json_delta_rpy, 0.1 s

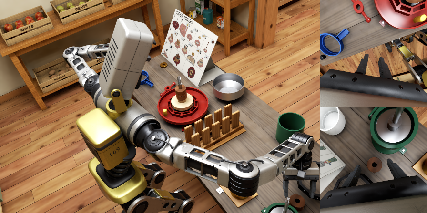R 364 -580 75, -28 -30 -91, -72 69 0, 76. L 281 311 151, 0 0 -100, -68 -73 0, 30. Base. Camera -253 -817 1139, 36 63 -69, 78 -61 -16

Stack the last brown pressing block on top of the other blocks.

{"right": {"position": {"x": -0.3, "y": -0.8, "z": -0.5}, "rotation": {"roll": -0.1, "pitch": 0.2, "yaw": -1.9}}}
